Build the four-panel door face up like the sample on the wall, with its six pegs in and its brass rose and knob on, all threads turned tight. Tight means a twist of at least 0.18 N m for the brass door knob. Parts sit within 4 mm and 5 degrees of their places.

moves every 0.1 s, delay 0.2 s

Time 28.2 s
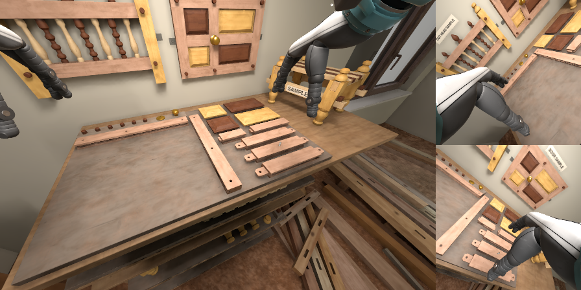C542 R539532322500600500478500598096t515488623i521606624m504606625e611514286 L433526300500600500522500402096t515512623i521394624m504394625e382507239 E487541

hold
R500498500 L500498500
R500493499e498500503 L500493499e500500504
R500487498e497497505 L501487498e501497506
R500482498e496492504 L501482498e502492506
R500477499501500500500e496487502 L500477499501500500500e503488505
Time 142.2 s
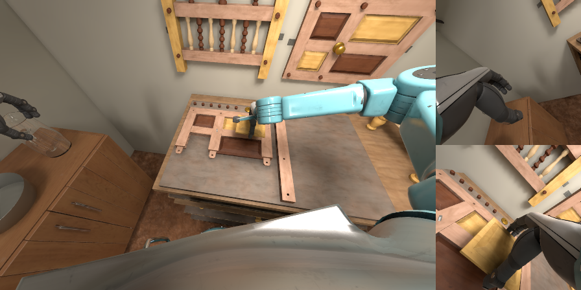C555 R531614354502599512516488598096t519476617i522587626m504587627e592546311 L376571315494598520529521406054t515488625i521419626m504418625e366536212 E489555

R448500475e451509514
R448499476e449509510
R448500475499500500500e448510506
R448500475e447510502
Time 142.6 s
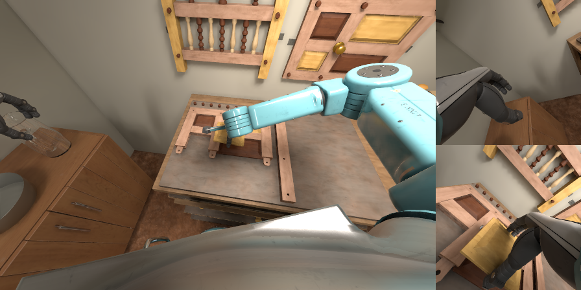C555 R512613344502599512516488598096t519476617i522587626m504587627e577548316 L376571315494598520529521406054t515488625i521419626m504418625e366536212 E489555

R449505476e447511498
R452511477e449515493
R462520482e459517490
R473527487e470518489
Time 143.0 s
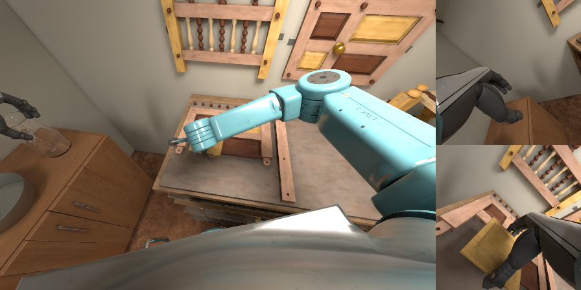C555 R489614334502599511516489598096t519476617i522587626m504587627e554553317 L376571315494598520529521406054t515488625i521419626m504418625e366537212 E489555

R485526493e483516491
R494521497e493512495
R499511499e498506498
Re500503499
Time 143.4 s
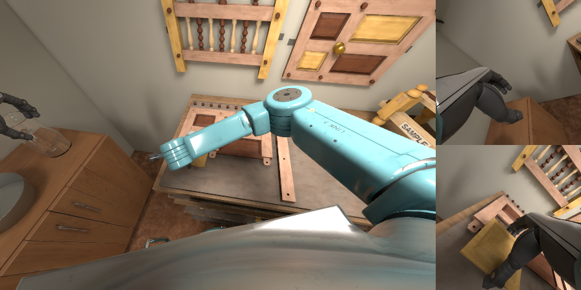C555 R477624328502599511516489598096t519476617i522587626m504587627e541560313 L376571315494598520529521406054t515488625i521419626m504418625e366537212 E489555

hold
hold
R500500501
hold
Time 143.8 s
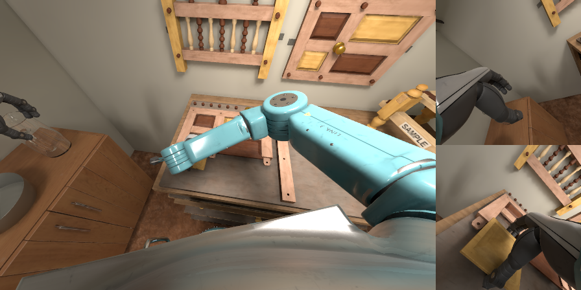C555 R477627327502599511516489598096t519476617i522587626m504587627e540562312 L376571315494598520529521406054t515488625i521419626m504418625e366537212 E489555

R500503500500499500500
R499510500499497499500
R499516500499497499500
R499518500
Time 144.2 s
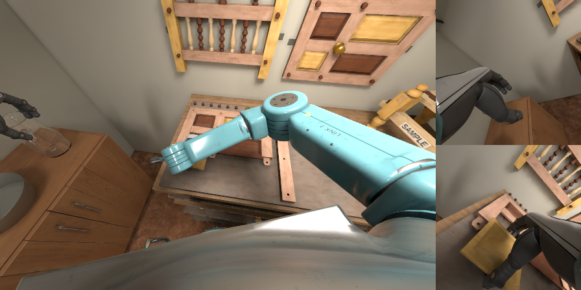C555 R477628328502599511515489598096t519476617i522587626m504587627e540562312 L376571315494598520529521406054t515488625i521419626m504418625e366537212 E489555

R500514499500499500500
hold
R500501500
hold
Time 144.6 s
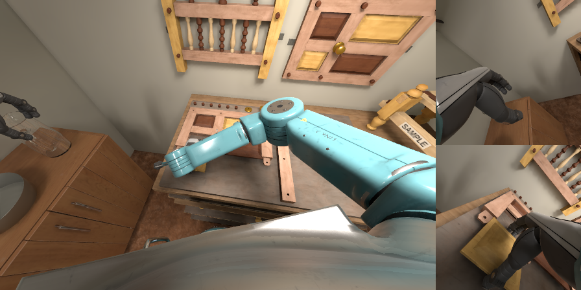C555 R476635328503599510512489599096t519476617i522587626m504587627e540565311 L376571315494598520529521406054t515488625i521419626m504418625e366537212 E489555

hold
Rt499501500i500493500m500494500
R500501499t501500500i500500501m500499500e498497501
R500501498t498499499i500501500m500501500
R500500498t498498499i500501500m500501500
R499496498505501500500t500498499i500501500m500501500
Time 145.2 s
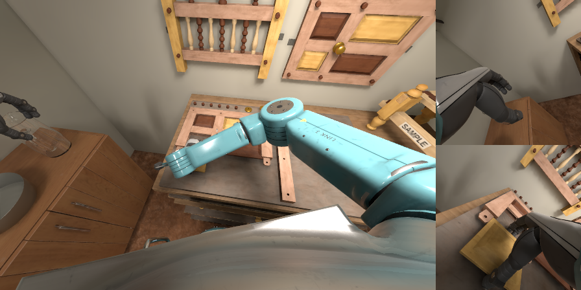C555 R476635328503599511512489599096t520476617i523589626m503588627e539565311 L376571315494598520529521406054t515488625i521419626m504418625e366537212 E489555

R499492499510502499500t500497498i500502500m500502500
R499490500512503499500t498492494i500513500m500513499e491506495
R499491502512503499500t497490491i499523494m501522496e495510493
R500495507508501500500i499525489m501527490e501512495
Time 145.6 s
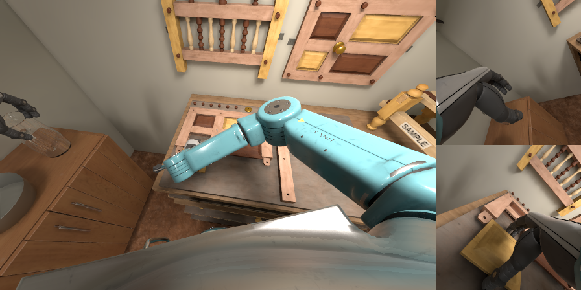C555 R476633327503598517513482598096t519473615i523591626m503590627e537565310 L376571315494598520529521406054t515488625i521419626m504418625e366537212 E489555

R502498514i499516490m501517491e506509498
R504501520i499509493m500512492e508504501
R504500525t499500500i500505496
R505500531t499501500m500503498
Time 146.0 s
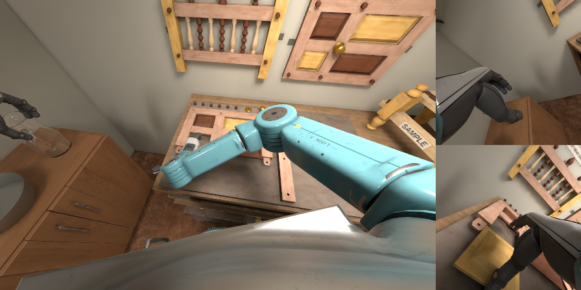C555 R476631332504596529515471594096t516463606i522617617m504617618e539569309 L376571315494598520529521406054t515488625i521419626m504418625e366536212 E489555

R505500536501500500500t498501500i500501499
R504500533t498501501
R503500526t499501500
R503500517500500500500e501495503
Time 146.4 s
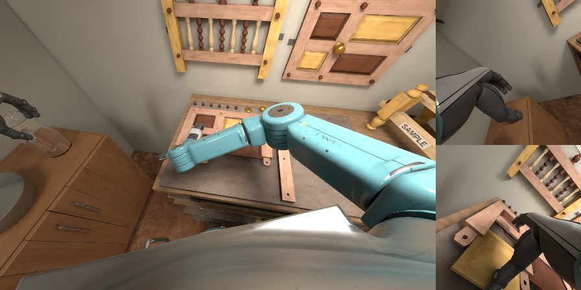C555 R478631343504596529515471594096t515463606i521621615m504621615e541568310 L376571315494598520529521406054t515488625i521419626m504418625e366537212 E489555

R502500511t501501500
R501500506t501501501
Rt501501501
hold
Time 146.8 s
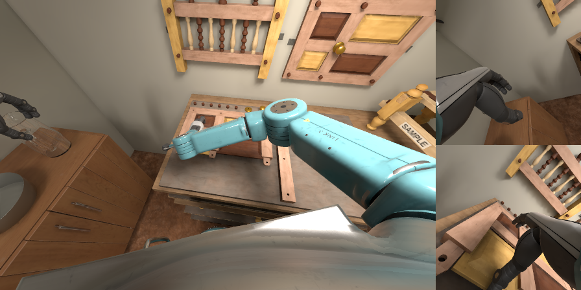C555 R479631352505596529515471594096t514464605i521621614m504621615e542566311 L376571315494598520529521406054t515488625i521419626m504418625e366537212 E489555

R500500500
Rt501500501
hold
hold
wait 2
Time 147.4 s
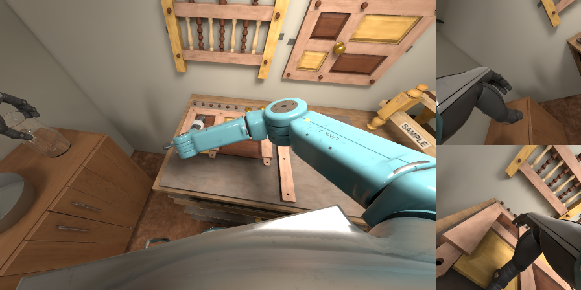C555 R479631352504596529515471594096t515464607i521621614m504621615e542566311 L376571315494598520529521406054t515488625i521419626m504418625e366537212 E489555

Rt500500499
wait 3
Rt500502502
Rt500503503
Rt499503503
Rt499502503
Rt499502502
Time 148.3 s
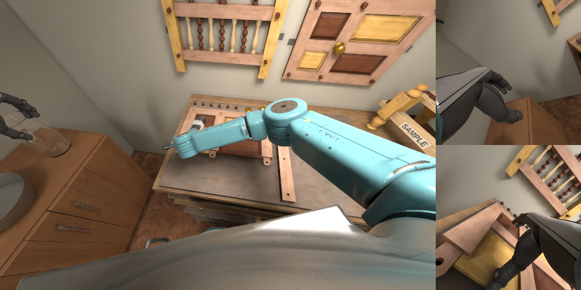C555 R479631352505596529515471594096t516465608i521621614m504621615e542566311 L376571315494598520529521406054t515488625i521419626m504418625e366537212 E489555

Rt500502502
Rt500503502
Rt500503502
Rt500502502
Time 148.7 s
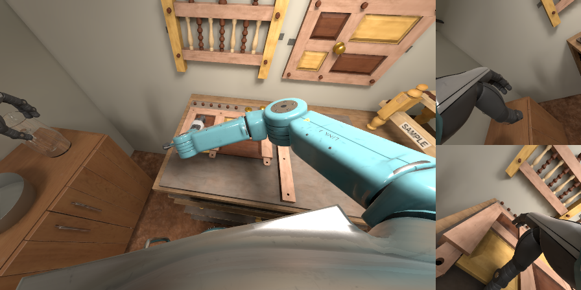C555 R479631352504596529515471594096t515467610i521621614m504621615e542566311 L376571315494598520529521406054t515488625i521419626m504418625e366537212 E489555

Rt500502502
Rt500501501
hold
hold
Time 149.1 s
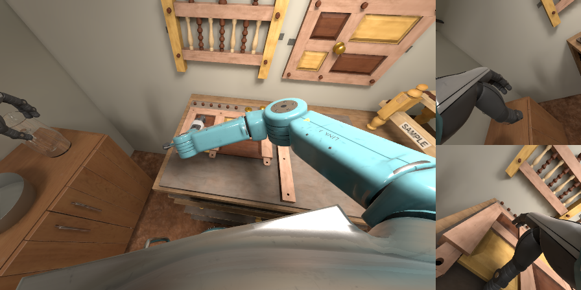C555 R479631352504596529515471594096t515470612i521621614m504621615e542566311 L376571315494598520529521406054t515488625i521419626m504418625e366537212 E489555

R500500498t500502501i500499501m500498501
R499497496t500507505i500494505m500493506
R499488497t500511507i500489508m500489508
R502478499500499500500t500510506i500488508m500489508
R513468498499494500500t500507504i500486507m500487505
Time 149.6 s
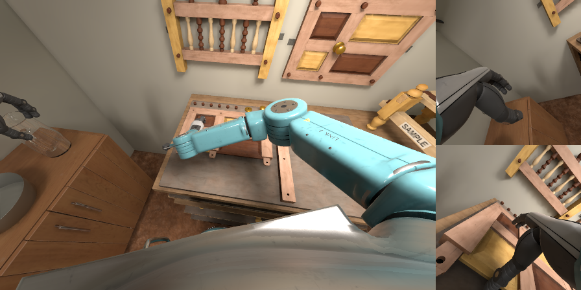C555 R479630351505596529515471594096t515472613i521619616m504619617e542566311 L376571315494598520529521406054t515488625i521419626m504418625e366537212 E489555

R526461496498488500500t500505502i500485504m500487502e545471516
R541464494496481500500t500505503i500487502m500487501e566466513
R552470492495476500500t500506503i500490500m500488500e583465504
R558474490494472499500t500509503i500490499m500488500e591466491
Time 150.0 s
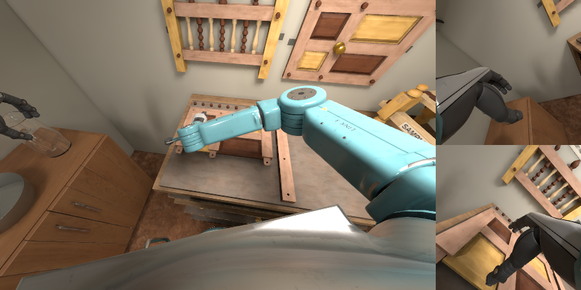C555 R485618350502596528507472596096t515482620i521603625m504604625e553558316 L376571315494598520529521406054t515488625i521419626m504418625e366537212 E489555

R560477489494471498500t500512503i500488500m500488500e591467477
R561483489494470498500t500510501i500494500m500489500e587471463
R561489488494470498500t500510500i500494500m500495500e580475452
R560496488494470497500t500512500m500497500
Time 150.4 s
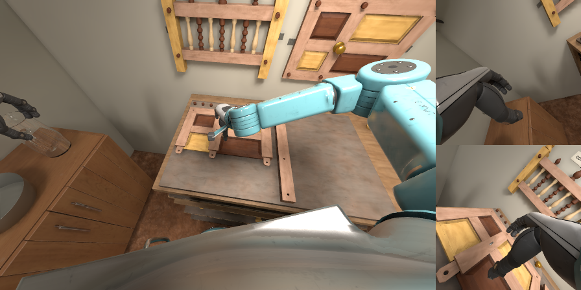C555 R507606346494598520470479593082t515492624i521588625m504589625e589544313 L376571315494598520529521406054t515488625i521419626m504418625e366537212 E489555

R558502489495471497500t500513500i500497500
R549506492496476497500t500503500i500497500m500498500e532483464
R539508494497481498500t500511500i500491499m500495499
R534510495498483498500t500503500i500500501m500499500
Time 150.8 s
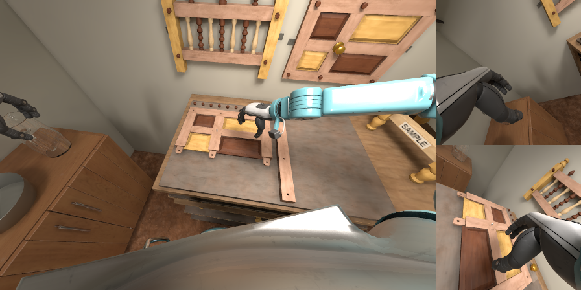C555 R535604340492599508429488570060t515508624i521582625m504582625e619533289 L376571315494598520529521406054t515488625i521419626m504418625e366537212 E489555

R534512495498483497500t500507500i500498500m500499500e511507482
R536515495498482497500t500499500i500505501m500502501e512516481
R538518493498481497500t500499500e510517483
R538520492499481497500i500503500e506514488
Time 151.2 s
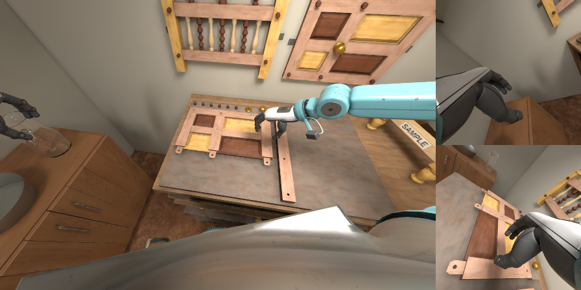C555 R548608338493600504415492553052t515512624i521579626m504580625e624533283 L376571315494598520529521406054t515488625i521419626m504418625e366537212 E489555

R537525492499480496500m500501500e503512493
R533528493499482497500e499507502
R522526496499489498500e497505505
R510519499500495498500
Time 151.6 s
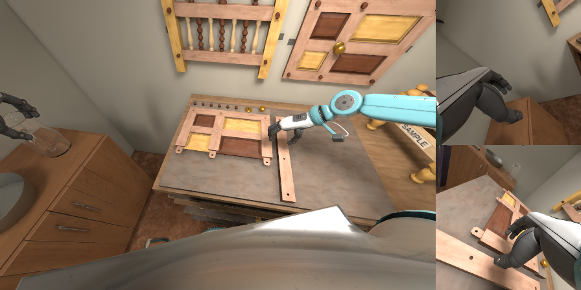C555 R565617334497600500404497528055t515512624i521582626m504581626e627540277 L376571315494598520529521407054t515488625i521419626m504418625e366537212 E489555

R503511499
hold
hold
R500506500501499500500
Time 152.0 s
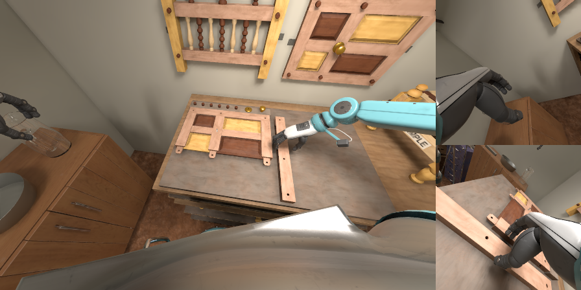C555 R571625333500600499401500517055t515512624i521582625m504582626e626541279 L376571315494598520529521406054t515488625i521419626m504418625e366537212 E489555

R500513499
R500516499
R500515500
R500509500
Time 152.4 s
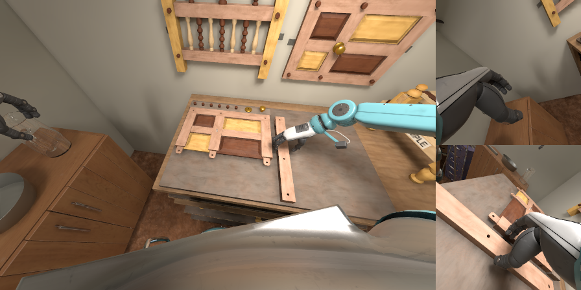C555 R571628333500600500401500516055t515512624i521582625m504582626e625542280 L376571315494598520529521406054t515488625i521419626m504418625e366537212 E489555

R500503500
hold
hold
Rt500506500i500494500m500494500
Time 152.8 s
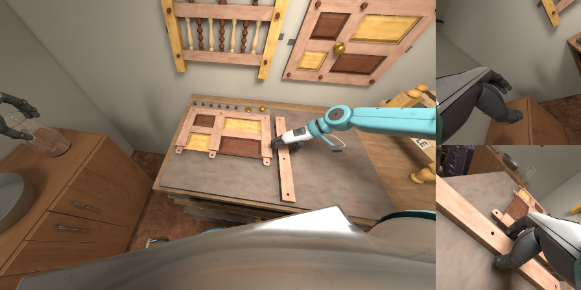C555 R571632333499600500401499516055t515512624i521582625m504582625e625544281 L376571315494598520529521406054t515488625i521419626m504418625e366537212 E489555

Rt500512500i500489500m500489500
Rt500512500i500488500m500488500
Rt500503500i500496500m500499500
Rt501510498i500495499m500499499
Rt502523494i499488497m500495497
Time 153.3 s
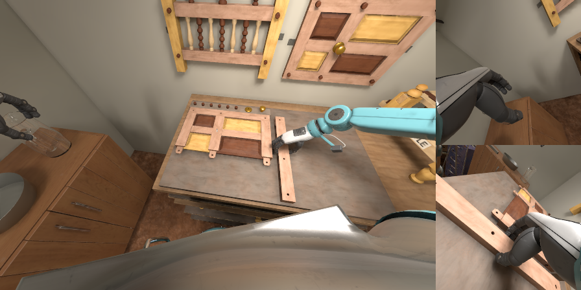C555 R571632333500600500401500516042t515518625i521574626m504574626e625544281 L376571315494598520529521406054t515488625i521419626m504418625e366537212 E489555

Rt503532491i499482495m500490497
Rt502530491i499481495m500490497
R500495500t503532490i499478494m500487497
R500487500
R497476500500502500500
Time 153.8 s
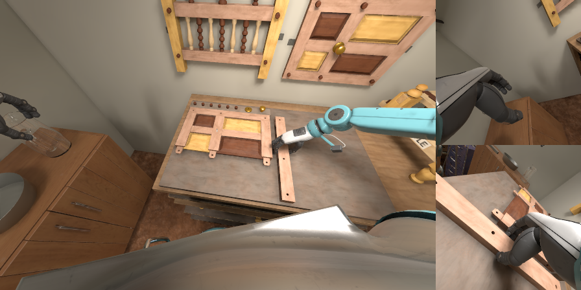C555 R571632333500600500401500516039t515520624i521574625m504574625e625544281 L376571315494598520529521406054t515488625i521419626m504418625e366537212 E489555

R492467498500505500500i500478494
R483469496500511500500
R473480494500518499500
R467490492500522499500
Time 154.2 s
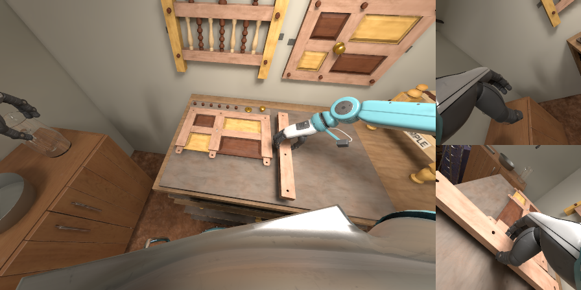C555 R569621332500600500402500522039t515520624i521574625m504574626e627541278 L376571315494598520529521406054t515488625i521419626m504418625e366537212 E489555

R466495492500522501500
R468498493500521501500
R469499493500521500500
R469499493500521500500
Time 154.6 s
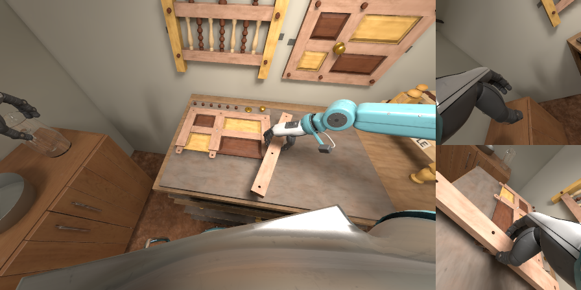C555 R555618329501600500413501550039t516520624i521574625m504574626e627540277 L376571315494598520529521406054t515488625i521419626m504418625e366537212 E489555

R468499493500522501500
R465499493500524501500e479509530
R462499493501526500500t501532490e471511538
R460498493501526500500e461515542
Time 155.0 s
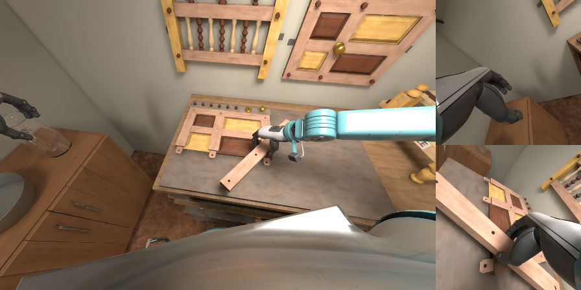C555 R542618326501600499433501574039t516520624i521574625m504574626e623542284 L376571315494598520529521406054t515488625i521419626m504418625e366536212 E489555

R460498492500526501500e453519541
R461499491500527501500e446520539
R461500491500527500500e439521535
R461500492500526500500e435522528
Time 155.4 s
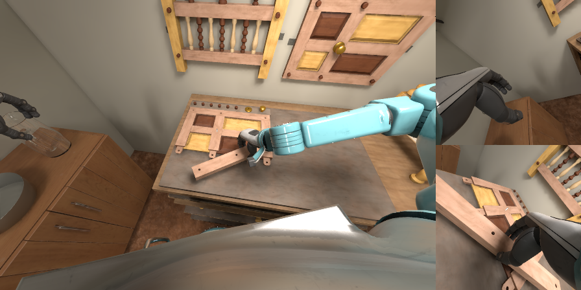C555 R525617322501600500465501594039t514520624i521573625m504574626e607548301 L376571315494598520529521406054t515488625i521419626m504418625e366536212 E489555

R463502491500525500500e437521520
R467507492501522500500
R474512494501517500500
R485516496500510500500
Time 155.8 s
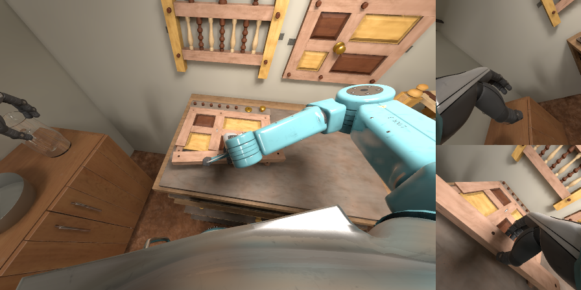C555 R509618319500600499502501600039t514520624i521573625m504574626e581557313 L376571315494598520529521406054t515488625i521419626m504418625e366537212 E489555

R494514498500505500500
R498507499
R499501500500500500500
R500499500
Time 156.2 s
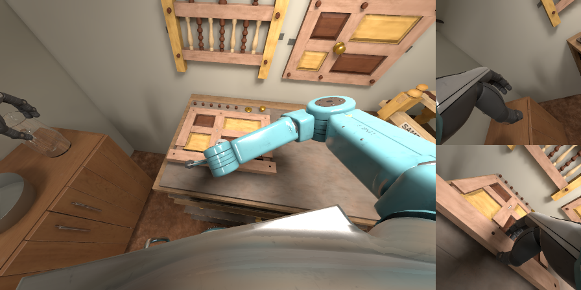C555 R503624317500600500516500599039t514520624i521573625m504574626e568565313 L376571315494598520529521406054t515488625i521419626m504418625e366536212 E489555

hold
hold
R499507500500500499500
R499514500500501498500
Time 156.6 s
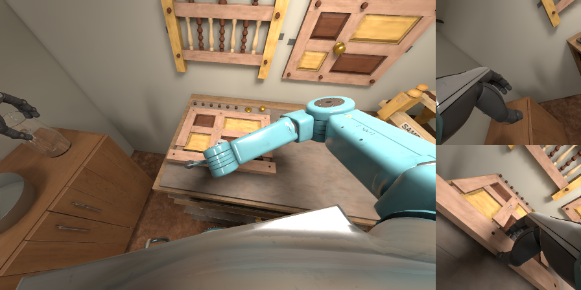C555 R503624317500600500516500599039t514520624i521573625m504574626e568565313 L376571315494598520529521406054t515488625i521419626m504418625e366537212 E489555

R499517500
R500515500
R500509500t504532490m501487496
R500502500
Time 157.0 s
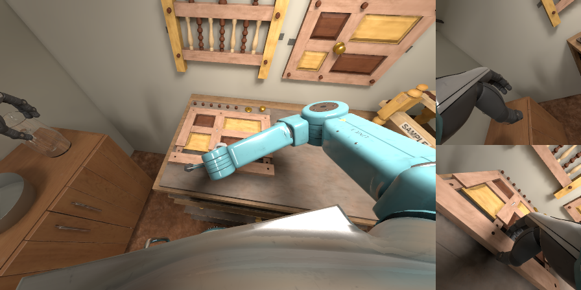C555 R503630318502600500516500599039t514520624i521573625m504574626e566568312 L376571315494598520529521406054t515488625i521419626m504418625e366537212 E489555

R501499507e501495502
R502499512e503493503
R502499510
hold
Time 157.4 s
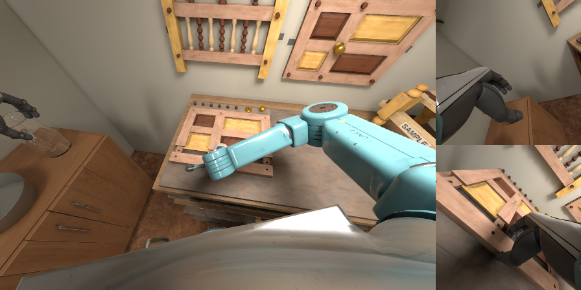C555 R503632319502600500516500599039t515520624i521573625m505574626e567568312 L376571315494598520529521406054t515488625i521419626m504418625e366537212 E489555

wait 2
R500500499t501517497i500489498m500493498
Rt499500500i500499500m500499500
R499500498t500499500i500501500m500501500
Rt500499500i500502500m500502500
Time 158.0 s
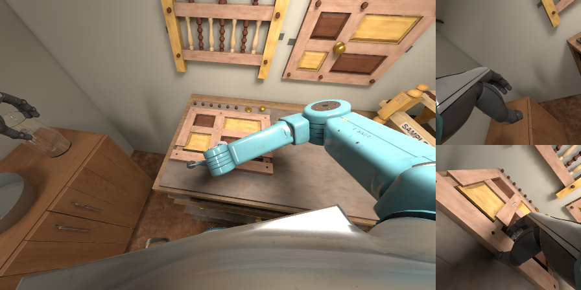C555 R503632321502600500516500599040t515519625i521574625m505574626e567567312 L376571315494598520529521406054t515488625i521419626m504418625e366537212 E489555

R500500499t500499500i500502500m500502500
R501500500501500500500t500498500i500503500m500503500
R501499500505500499500t500492500i500508500m500508500
R500499498510500499500i500508500
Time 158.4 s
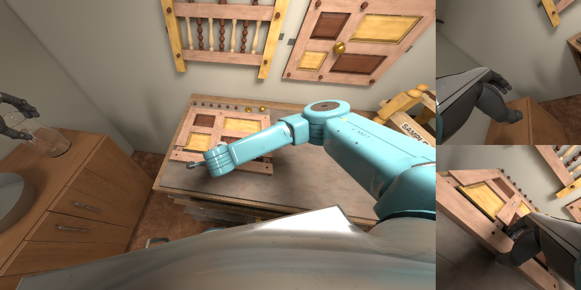C555 R503632321502600500516500599044t515517625i521576626m505576626e567567312 L376571315494598520529521406054t515488625i521419626m504418625e366537212 E489555

R499498496516499498500i500505500
R500498497521499498500
R501498501520499498500e483505498
R502498506516500498500
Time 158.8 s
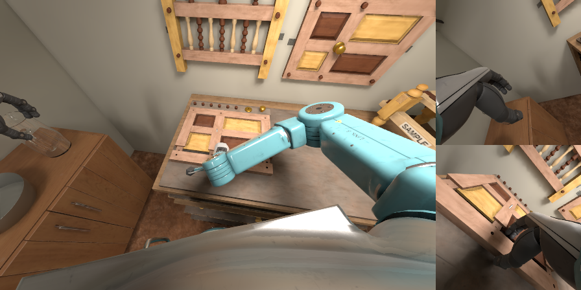C555 R503631320504599514516486598059t515510625i521584626m505584626e564569312 L376571315494598520529521406054t515488625i521419626m504418625e366537212 E489555

R502498513510500499500
R503500516t500502500
R503500515
R503500512
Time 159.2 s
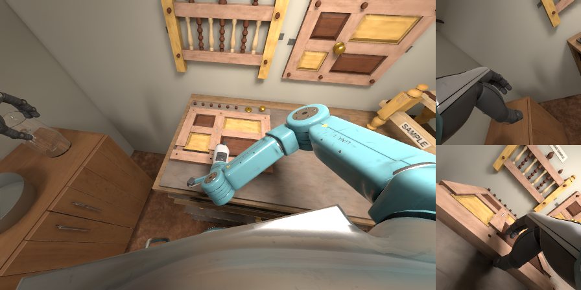C555 R504630324506593537514463592061t515508625i521584626m505584626e559571312 L376571315494598520529521406054t515488625i521419626m504418625e366537212 E489555

Rt500503500
R500500502
Rt501503500
Rt501503500
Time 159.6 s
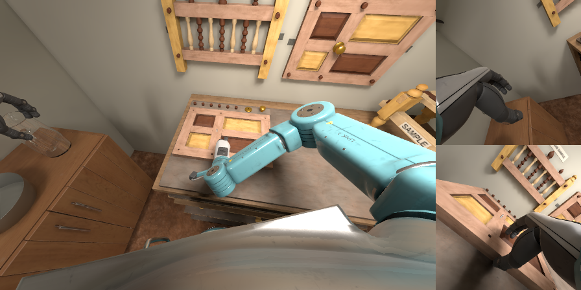C555 R505630328506593537514463592061t515508625i521584626m505584626e561569312 L376571315494598520529521406054t515488625i521419626m504418625e366537212 E489555

hold
Rt501504500
hold
R500499499
R499497497
R499489497
R500478499e500488505
R501465500t500499500e501478509
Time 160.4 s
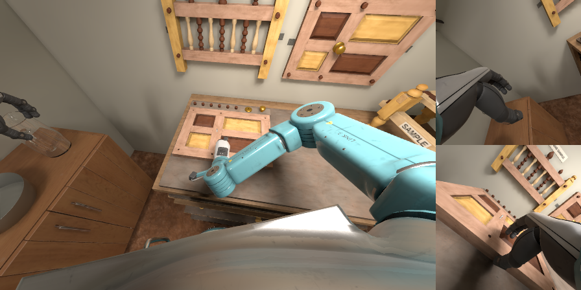C555 R504629327506593537514463592058t515511625i521584626m505584626e561569312 L376571315494598520529521406054t515488625i521419626m504418625e366537212 E489555

R500456500t500498500e494460514
R500451500e489444515
R500449501e490440511
R501449501e496446506
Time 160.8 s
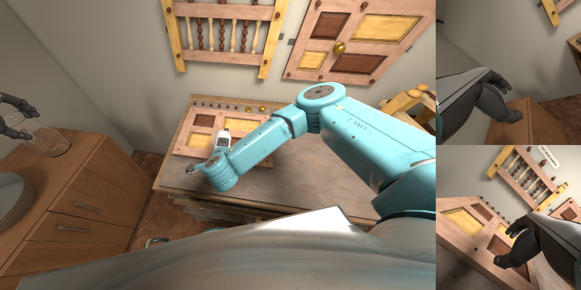C555 R504613327505593537514462592058t515511625i521584626m505584626e561559316 L376571315494598520529521406054t515488625i521419626m504418625e366537212 E489555

R503449502e503449502
R509449505499500500500e515454498
R515449509499499500500e529461495
R526455515499498500500e546468491
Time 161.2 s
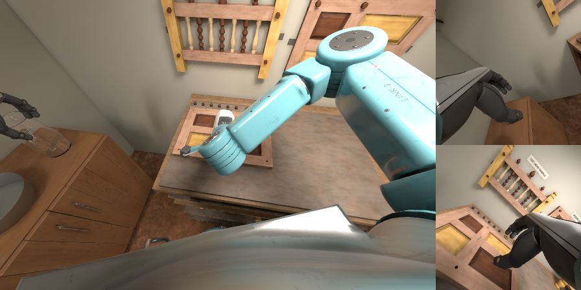C555 R506591328505593537514463592058t515511625i521584626m505584626e559536319 L376571315494598520529521406054t515488625i521419626m504418625e366537212 E489555

R535463522498497500500e559474484
R545475528497496500500e571485476
R551487530497496500500e576497469
R555494530497496500500
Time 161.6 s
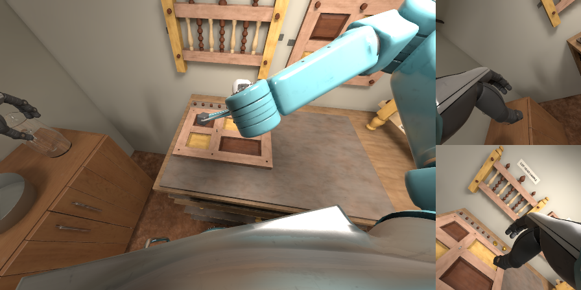C555 R518574336504594535511465593058t515511625i521584626m505584626e578521315 L376571315494598520529521406054t515488625i521419626m504418625e366536212 E489555

R558499528497495500500
R560500525497495500500
R562500521497495500500
R563500517496494500500
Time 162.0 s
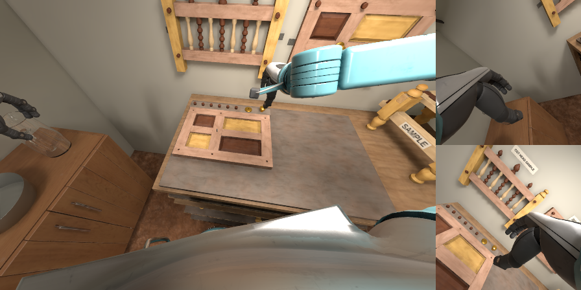C555 R541571348502595530504470595058t515511625i521584626m505584626e608523299 L376571315494598520529521406054t515488625i521419626m504418625e366537212 E489555

R563500514496494500500
R560500511496494500500
R554500508497495499500
R542500505498496499500
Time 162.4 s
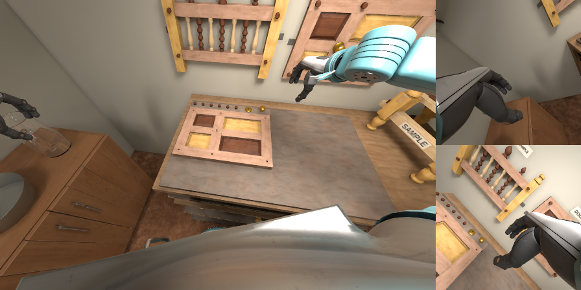C555 R568571354499597524496476597058t515511625i521584626m505584626e627532277 L376571315494598520529521406054t515488625i521419626m504418625e366537212 E489555

R528500503498497499500
R514500501
hold
R500500500
